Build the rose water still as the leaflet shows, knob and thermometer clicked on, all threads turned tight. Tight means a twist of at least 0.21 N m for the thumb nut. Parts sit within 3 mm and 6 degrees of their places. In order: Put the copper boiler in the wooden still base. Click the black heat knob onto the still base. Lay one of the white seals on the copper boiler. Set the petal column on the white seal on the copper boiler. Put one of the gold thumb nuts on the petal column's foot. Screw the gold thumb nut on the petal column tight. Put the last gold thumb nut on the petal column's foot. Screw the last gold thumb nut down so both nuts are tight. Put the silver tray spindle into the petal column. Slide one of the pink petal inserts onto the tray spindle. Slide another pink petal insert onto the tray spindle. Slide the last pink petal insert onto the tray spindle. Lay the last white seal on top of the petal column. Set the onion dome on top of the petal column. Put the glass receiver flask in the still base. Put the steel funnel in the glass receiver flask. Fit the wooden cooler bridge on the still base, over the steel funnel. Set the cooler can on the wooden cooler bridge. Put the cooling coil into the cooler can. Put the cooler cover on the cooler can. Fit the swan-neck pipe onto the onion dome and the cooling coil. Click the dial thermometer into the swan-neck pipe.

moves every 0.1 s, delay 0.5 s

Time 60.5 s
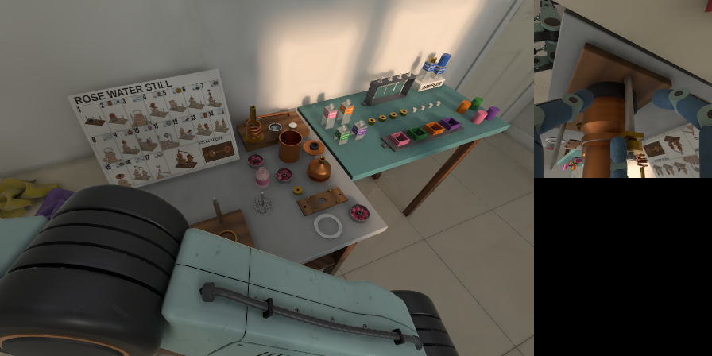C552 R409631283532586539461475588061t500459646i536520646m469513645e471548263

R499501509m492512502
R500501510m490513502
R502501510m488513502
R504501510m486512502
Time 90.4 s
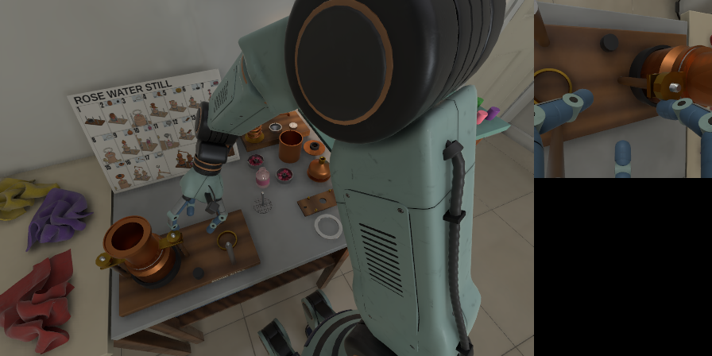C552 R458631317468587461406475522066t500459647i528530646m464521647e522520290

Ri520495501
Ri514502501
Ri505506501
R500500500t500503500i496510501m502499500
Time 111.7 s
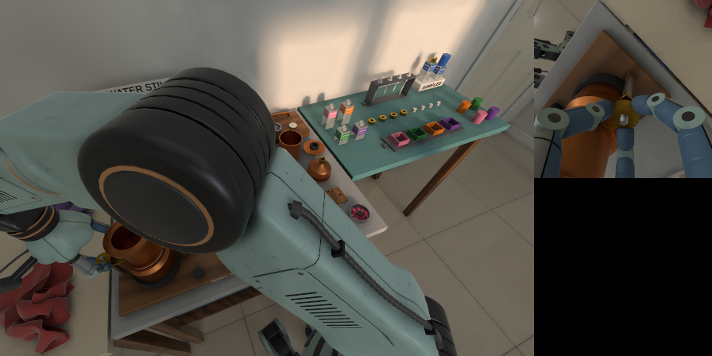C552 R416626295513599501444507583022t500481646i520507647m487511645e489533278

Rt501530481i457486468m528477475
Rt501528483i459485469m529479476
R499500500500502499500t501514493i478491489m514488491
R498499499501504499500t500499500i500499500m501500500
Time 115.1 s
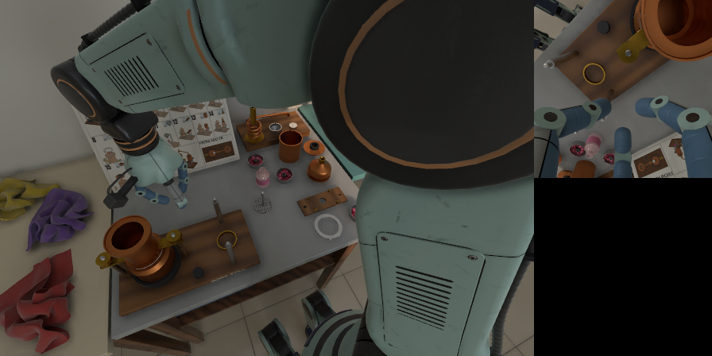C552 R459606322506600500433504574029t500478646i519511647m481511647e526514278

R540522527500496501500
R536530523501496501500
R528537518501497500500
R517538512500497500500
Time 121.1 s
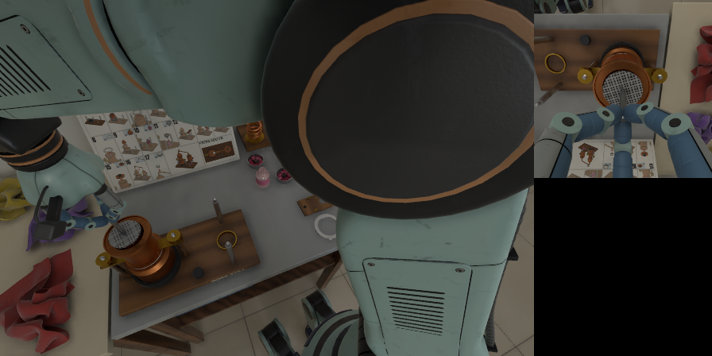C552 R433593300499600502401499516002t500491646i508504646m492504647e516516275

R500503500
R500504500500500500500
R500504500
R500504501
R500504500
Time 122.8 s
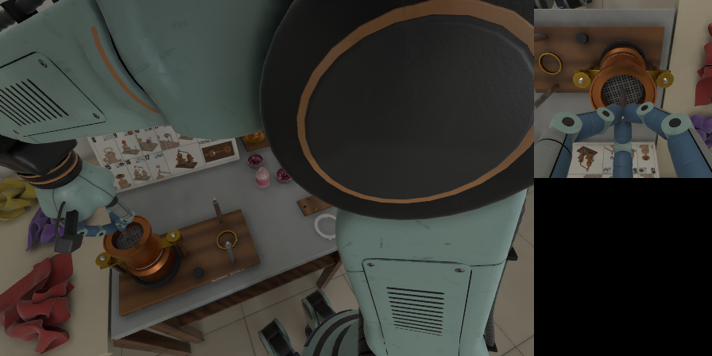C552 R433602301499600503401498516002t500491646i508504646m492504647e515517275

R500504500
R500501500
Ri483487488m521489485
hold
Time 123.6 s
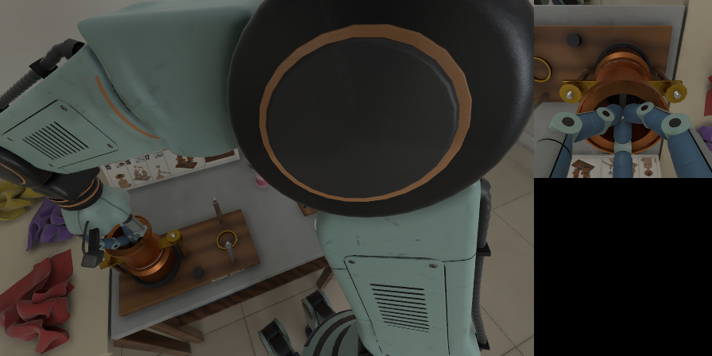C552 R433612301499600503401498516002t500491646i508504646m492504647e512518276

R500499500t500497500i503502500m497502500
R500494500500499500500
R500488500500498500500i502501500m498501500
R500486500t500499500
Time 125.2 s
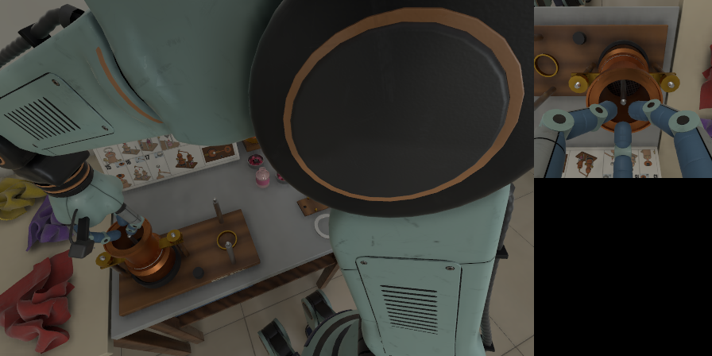C552 R434604302498600503401498517018t500483646i514508647m486508647e515517276

R528510543500506499500
R528510544500506499500
R528510544500507500500i501500500
R527510543500507500500
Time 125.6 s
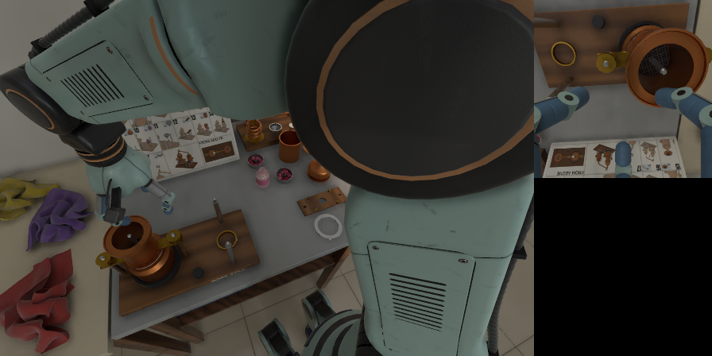C552 R445605318498600503403498524076t500453647i540523647m460523647e520516278

R528510543500507500500
R528510543500506499500
R528510543500507499500
R528510543500507500500
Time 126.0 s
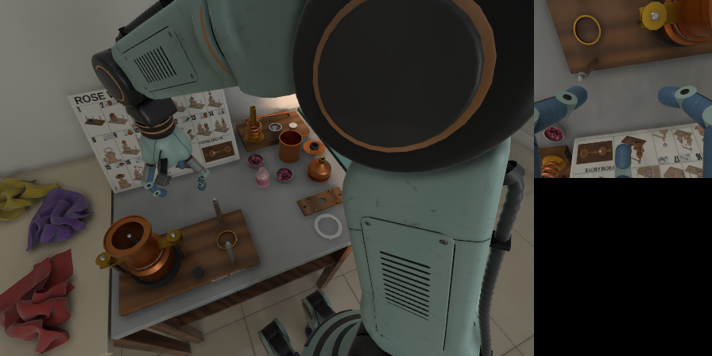C552 R457609337499600502406498533078t500452647i541524647m459524647e521517283

R528510544501507500500
R527511543501507499500
R527513542500507499500
R526518540500506500500
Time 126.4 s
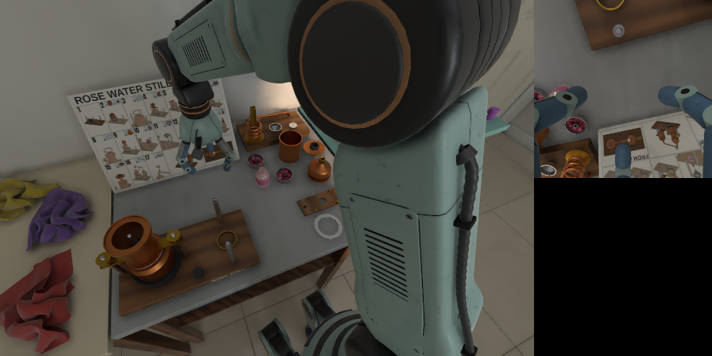C552 R469613355499600501410499543078t500452647i541523647m459524647e521520291

R525525538500506500500
R521533533501506500500
R516539527501505499500
R511543519500505499500
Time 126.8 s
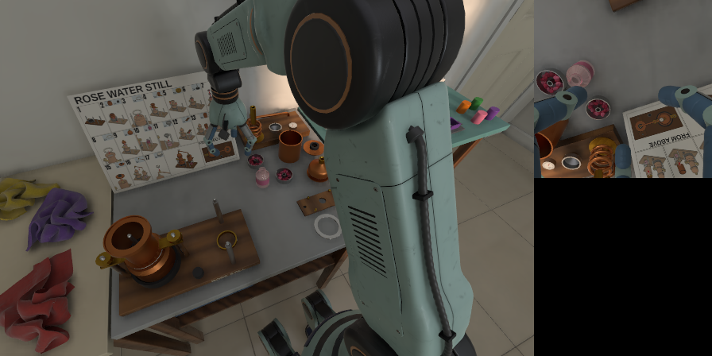C552 R481618374499600500415499552079t500452647i541523647m459524647e521526301

R507542512500505500500
R504533506
R502521502501502500500
R500510500
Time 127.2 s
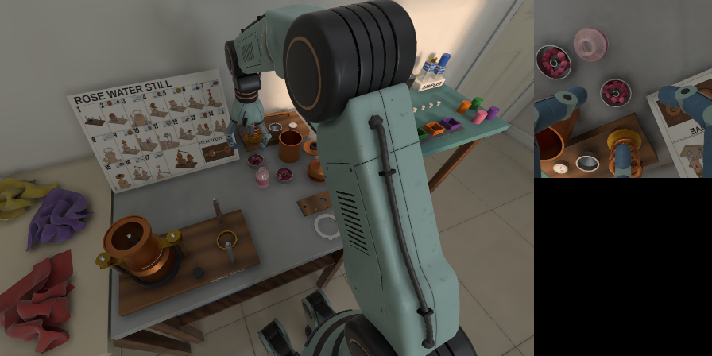C552 R490630387499600500419499558079t500452647i541523647m459524647e521532311

hold
R500500500
hold
R500501500t500505500i496498500m504497500
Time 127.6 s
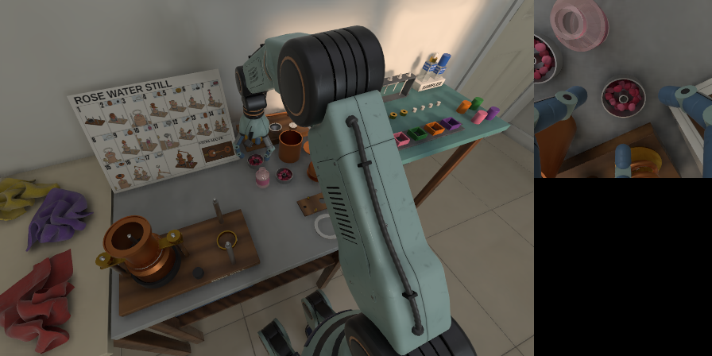C552 R493645391500600500422500563079t500452647i541523647m459524647e520541319

R499509501
R499517501t500505500i496498500m504497500
R499519501t500505500i496498500m505498500
R499516500t500505500i496498500m505498500
R500509500t500505500i496497500m505498500
Rt500505500i496497500m505497500
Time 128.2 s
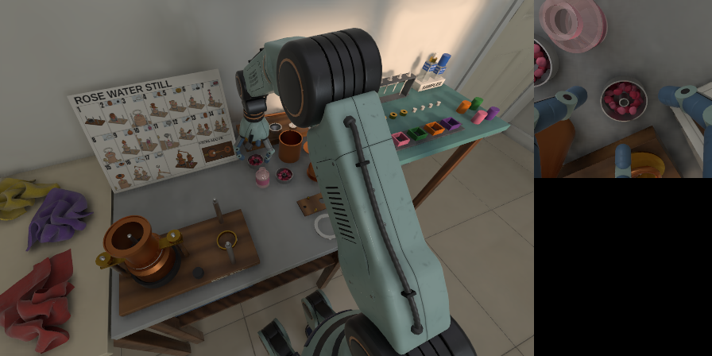C552 R493647392500600500423500563075t500455647i540523647m461523647e520542320

Rt500505500i496497500m505497500
Rt500505500i495498500m505497500
Rt500505500i495498500m505497500
Rt500502499i497499499m503498499
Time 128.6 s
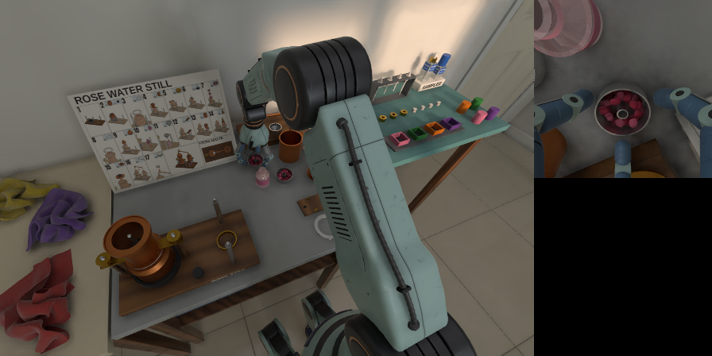C552 R493655392500600500423500563063t500461647i535520647m466520647e519545322

Rt500506498i492495497m508495497
Rt500510496i487492495m514492494
Rt500511496i486491495m515491494
Rt500511497
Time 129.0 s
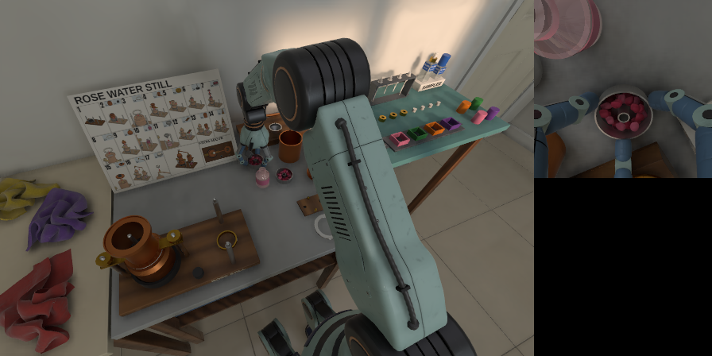C552 R493655392500600500423500563054t500466647i531518647m470518647e519545323

R500499500m514492495
R500494499
R500487499i486493496
R499477498500498500500
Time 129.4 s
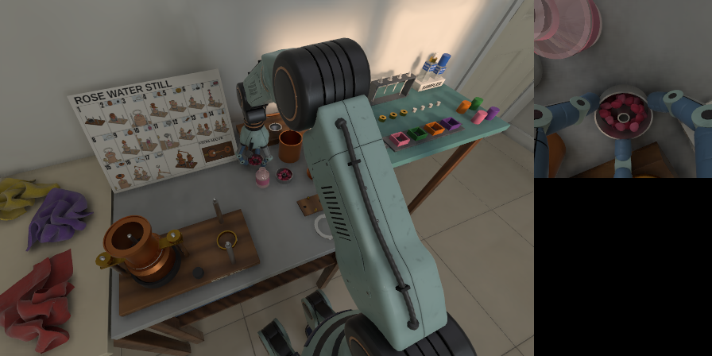C552 R493655392500600500423500563051t500467646i530517646m471517646e519545323

R497467495500497500500
R493460489500496500500
R489456482500495500500
R484460475500495500500
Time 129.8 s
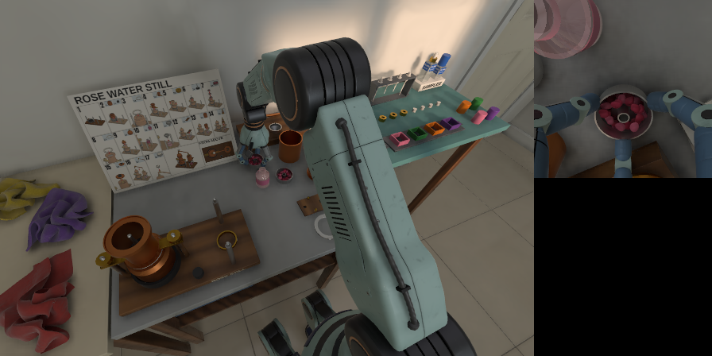C552 R493653392500600500423500563051t500467646i530517646m472517646e519544321

R480465469499494500500
R476471463499494500500
R474477460499494500500
R474481459500494500500
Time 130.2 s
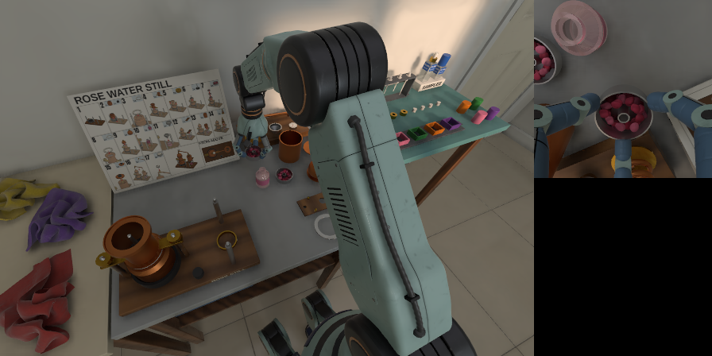C552 R491638388500600501420499559051t500467646i530517646m472517646e520535314

R474484459500494500500
R473485458499493500500
R473486459499493500500i487492496
R473485458499493500500
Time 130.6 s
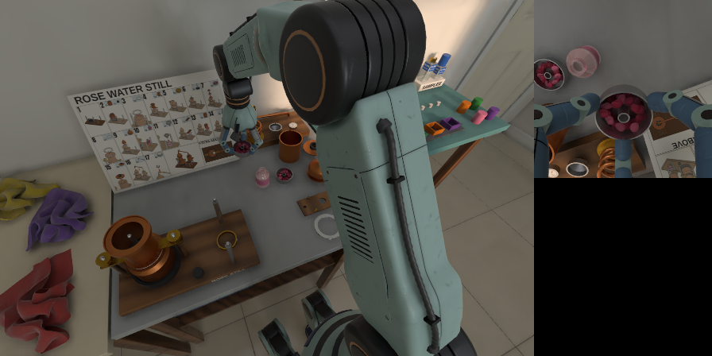C552 R481624374499600501415499552051t500467646i530517646m472517646e520526302

R472484457499493500500
R473485458499494500500
R473485458499494500500
R472485458500493501500
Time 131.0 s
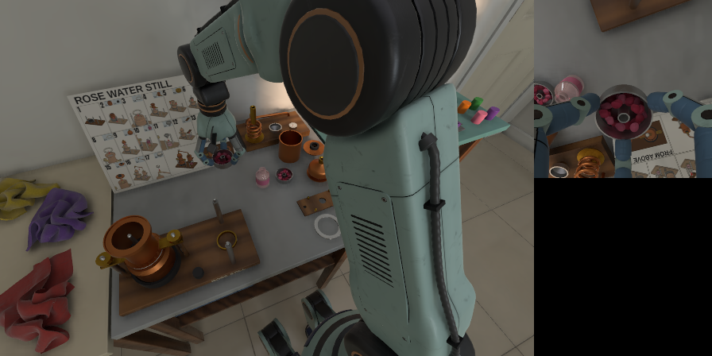C552 R470617357500600501410500544051t500467646i530517646m472517646e520521292

R473485458500493500500
R474485458499494500500
R473485458499494501500
R473486459499494501500
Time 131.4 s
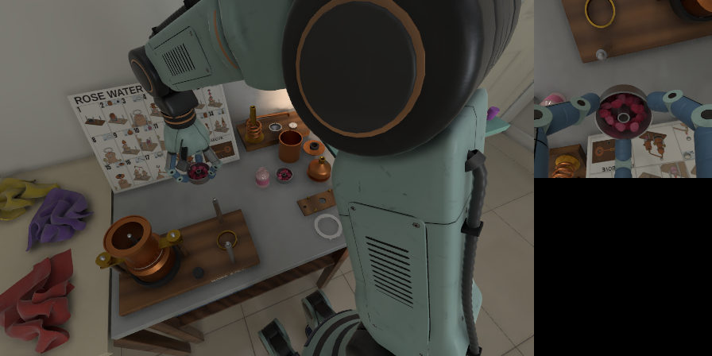C552 R458610338500600500406500535051t500467646i530517646m472517646e520518284

R474488460499495500500
R476496464499496500500
R481506471499497500500
R489513483499497500500
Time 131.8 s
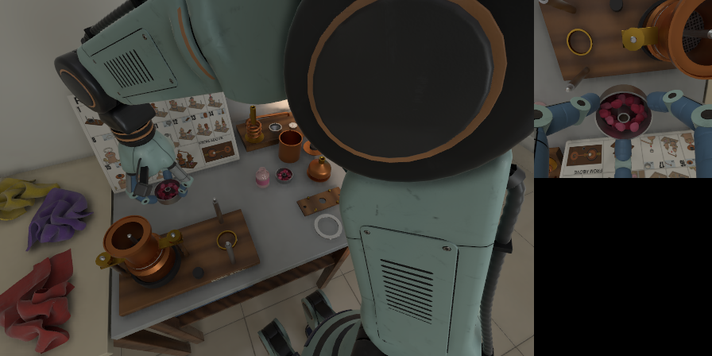C552 R447605322500600501404500526051t500467646i530517646m472517646e520516280

R495515493
R499509499
R500503500
hold
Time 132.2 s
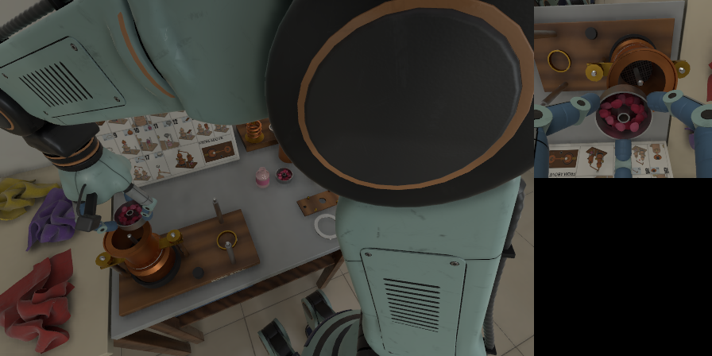C552 R435601304500600501402500518051t500467646i530517646m472517646e515517276

hold
hold
R501501501501500500500
R501503501
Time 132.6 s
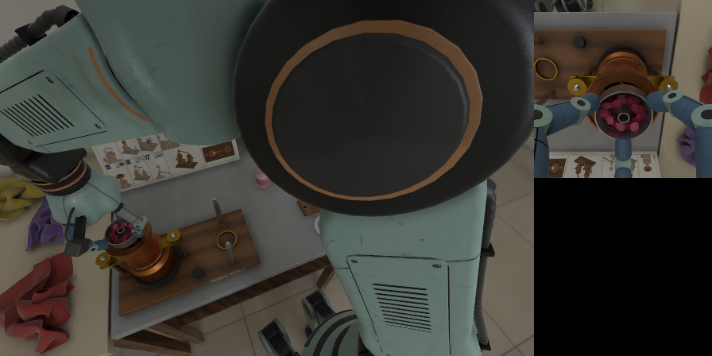C552 R433605301500600500401500516051t500467646i530517646m472517646e513518276

R500504501
R500505501
R500505500
R500505500
R500505500
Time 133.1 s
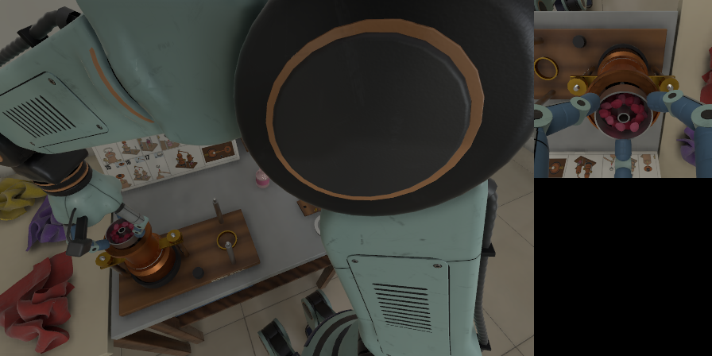C552 R433606301500600501401500516051t500467646i530517646m472517646e513518276

R500504500
R500500500
hold
hold
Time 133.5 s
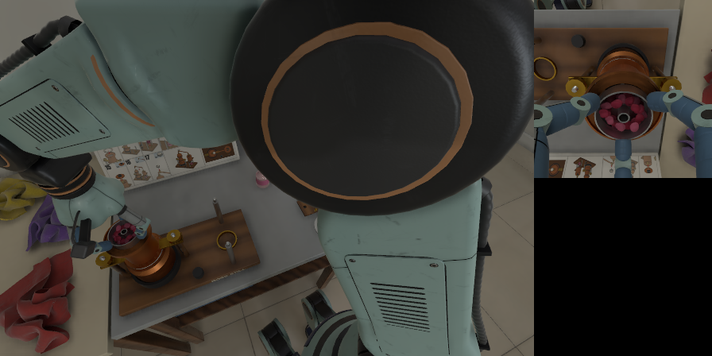C552 R433608301500600501401500516051t500467646i530517646m472517646e513518277

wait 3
Ri488492496m513492496
R500500500500501500500t500505499i494496499m506496499
R500499500500502500500t500499500i501500500m499500500
Rt500498500i502501500m498501500
R500499500t500496500i504502500m497502500
R501493500500499500500t500488500i510506500m489506500
R502485501500498500500t500488500i509506500m489506500
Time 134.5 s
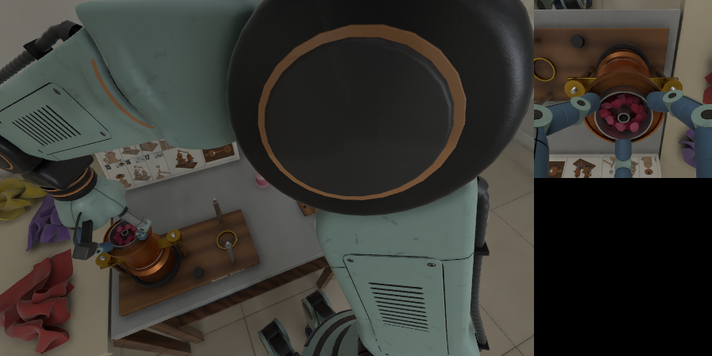C552 R433609301500600501401500516051t500467646i530517646m472517646e512518277

R507482505500498500500
R514484512500498500500t500497500m496502500
R524493522500498500500
R532503529500498500500
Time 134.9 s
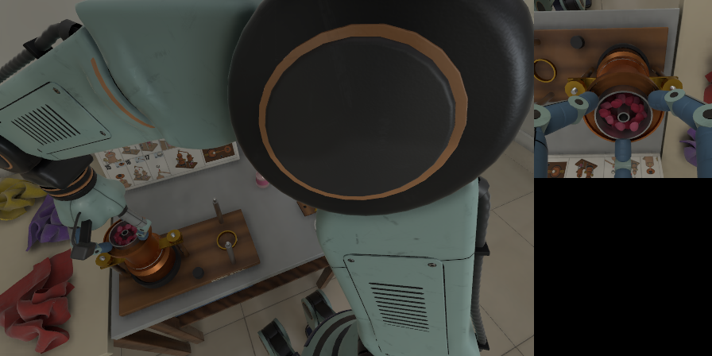C552 R433608301500600501402500518058t500463647i533518646m469518647e513518277

R537508533500498500500
R539510534501497500500
R539511534501497499500
R538510534500497499500
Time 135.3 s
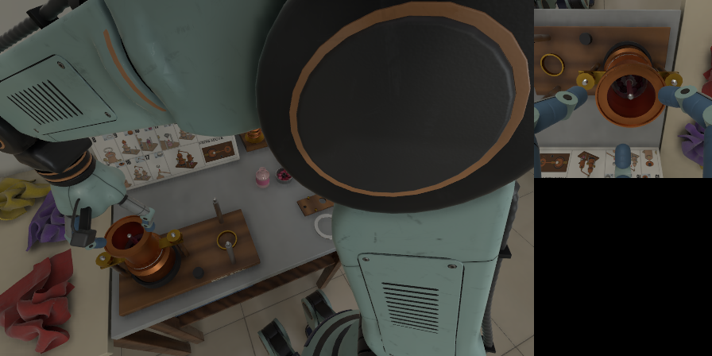C552 R437601305500600501401500515079t500452647i541524646m459523647e518516276

R537510534500497499500
R538510534501497500500
R539510534501497500500
R539510534501496499500
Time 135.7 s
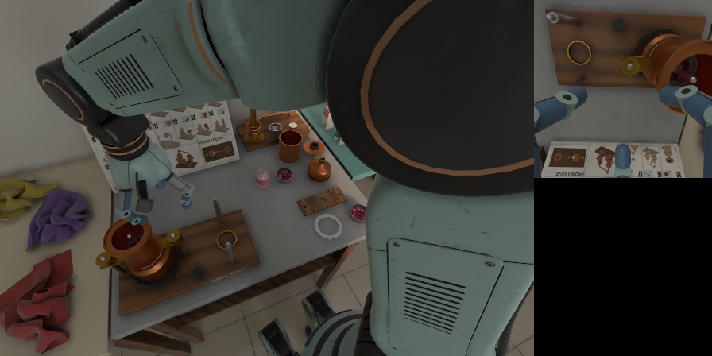C552 R451604317499600501401499512079t500452647i541524646m459523647e525514277

R538510535501496499500
R537510534500497499500
R538510534500497499500
R538511534501497499500
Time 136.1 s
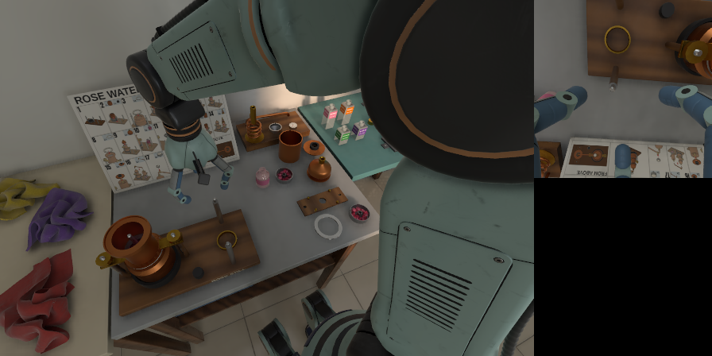C552 R470609333499600500400499506079t500452647i541524646m459523647e530513278

R537512534501497499500
R538514534501497499500
R536519532500497500500
R533525530500497500500
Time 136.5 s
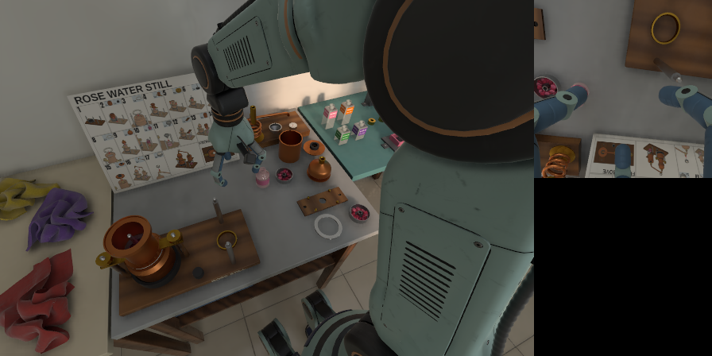C552 R487614348499600500400499501079t500452647i541524646m459523647e531514282

R529534527501497499500
R522540521501497499500
R515542514
R509540508501498500500
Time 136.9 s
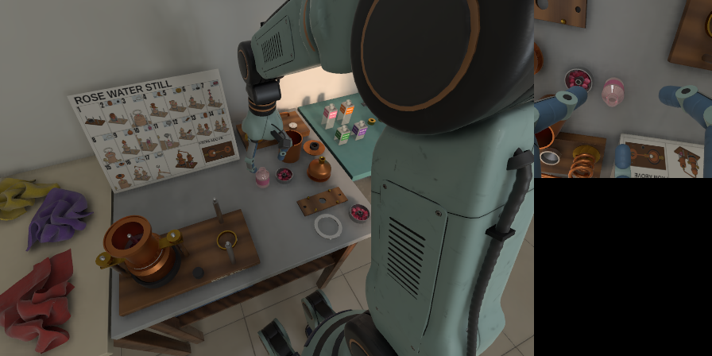C552 R502618361500600500400500497079t500452647i541524646m459523647e531516288

R505533504
R502522502
R500511501
hold
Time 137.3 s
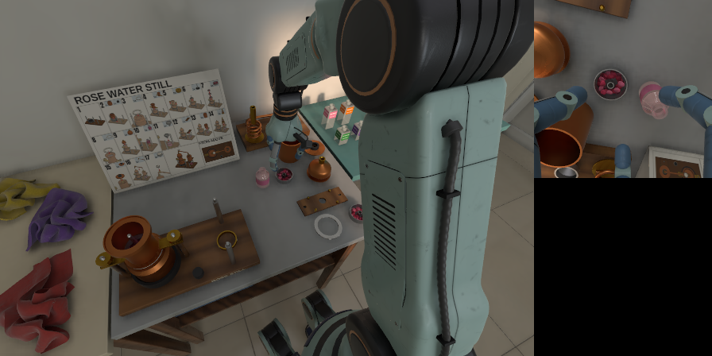C552 R515634373499600499400499492079t500452647i541524646m459523647e531524303

hold
hold
R500508500t500505500i496498500m504498500
R500517501
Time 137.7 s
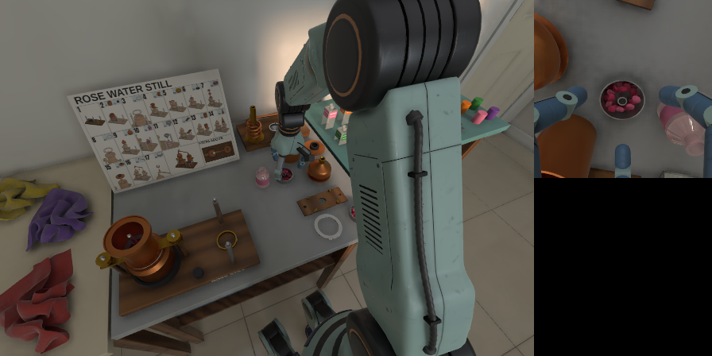C552 R517646375499600500400499490079t500452647i541524646m459523647e530528308

R499519501t500505500i496498500m504498500
R499515500t500505500i496498500m505498500
R500509499t500505500i496498500m505497500
Rt500505500i496498500
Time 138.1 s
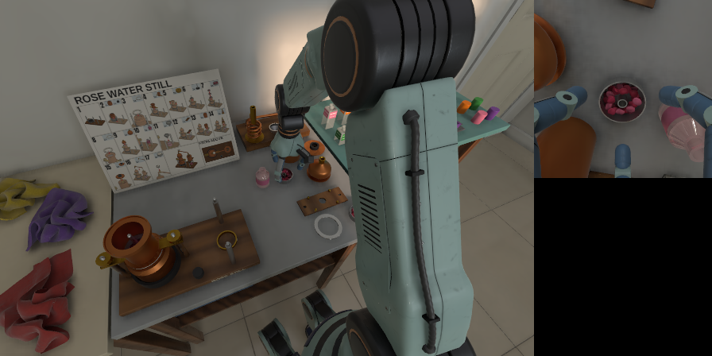C552 R517648375499600501400499490078t500453647i541524646m459523647e530528309

Rt500505500i496498500m505497500
Rt500505500i496497500m505497500
Rt500505500i496497500m505497500
Rt500505500i496497500m505497500
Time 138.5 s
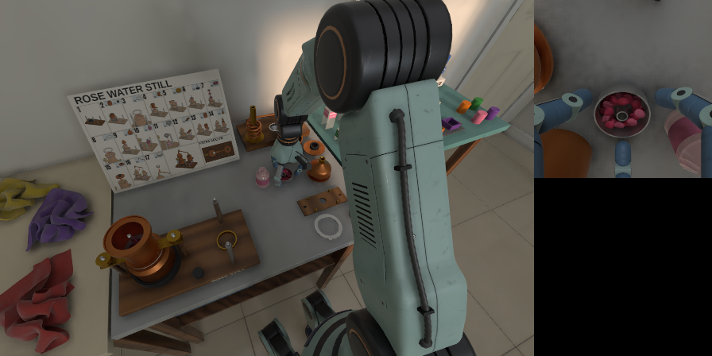C552 R517655375499600500400500490066t500460647i536521646m465521647e529531313

Rt500500499i496498500m500500499
Rt500503499i497498499m504497498
Rt500508498i491495498m510494497
Rt500512497i487493496m515491495
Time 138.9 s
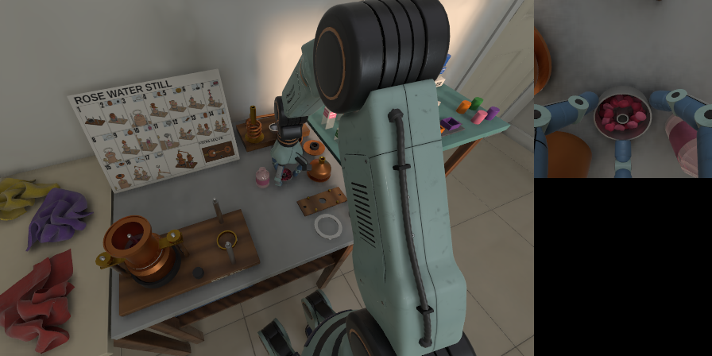C552 R517655375499600500400499490055t500466647i532518647m470518647e529531313

R500499500t500512496i486492495m515491495
R500494500
R500487500
R498475498t500511497
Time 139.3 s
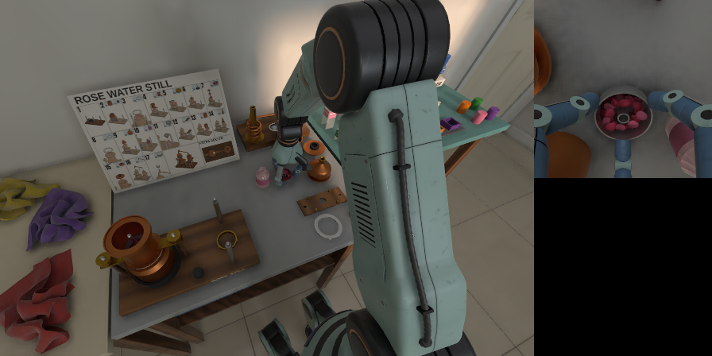C552 R517655375499600500400499490052t500467646i530517647m471517646e529531313

R496465496500501500500
R490458491500502500500
R483457485499502500500
R476460478499503500500
R471466474500503500500
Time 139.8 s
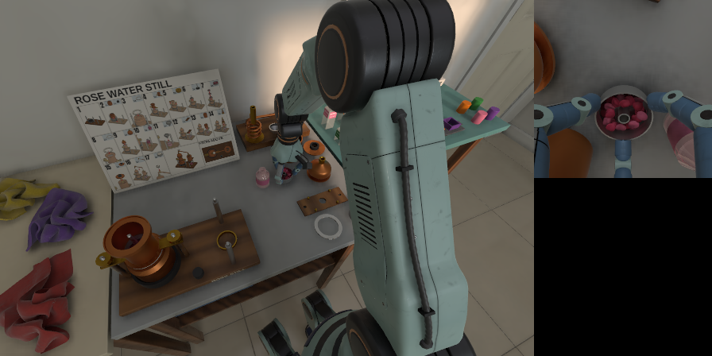C552 R517652375499600501400499490051t500467646i530517646m471517646e530530311

R467473470500503500500
R465478468499503500500
R463482467499503500500
R462484466499503500500
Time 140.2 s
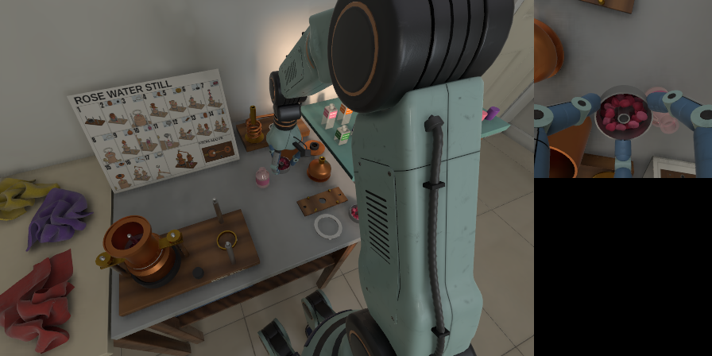C552 R513635371499600500400499493051t500467646i530517646m471517646e530523301

R463486466499503501500
R462486465499503501500
R462485466500503500500
R461485466499503500500
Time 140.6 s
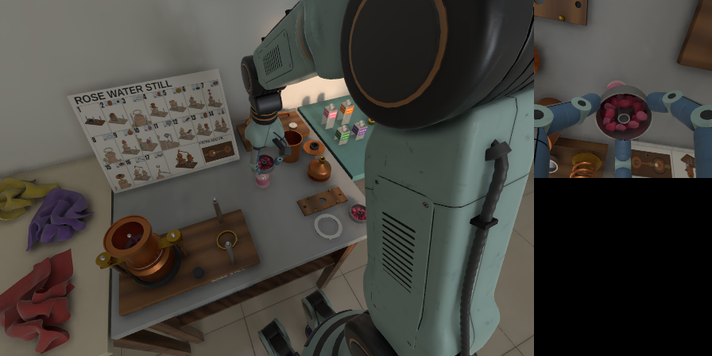C552 R499623359500600501400500498051t500467646i530517646m471517646e530517289

R461485466499504501500
R462486466499504501500
R463485467499503501500
R462485467499503501500
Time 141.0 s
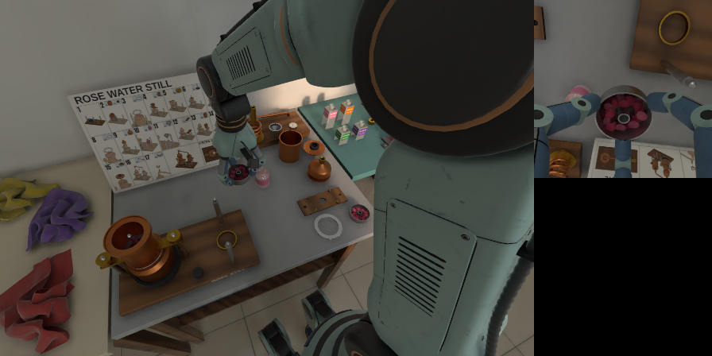C552 R482616344500600501400500502051t500467646i530517646m471517646e530514281

R462485466500503501500
R462486466500503500500
R463486466499502500500
R462488467499502501500
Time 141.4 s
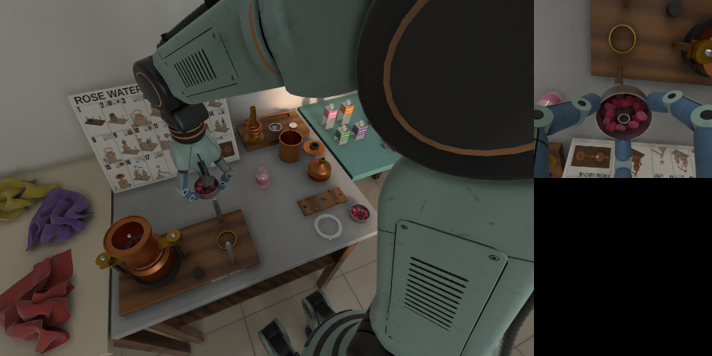C552 R465609329500600501400500508051t500467646i530517646m471517646e528513278

R467496470499502501500
R474506477499502500500
R483513486
R493515494
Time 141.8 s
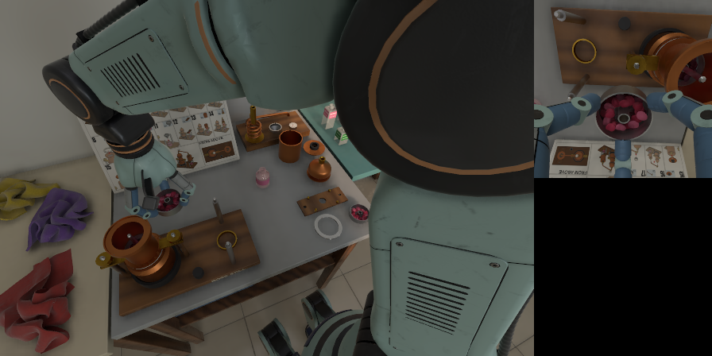C552 R447602313501600501401500513051t500467646i530517646m471517646e522515276

R499510498500500501500
hold
hold
hold
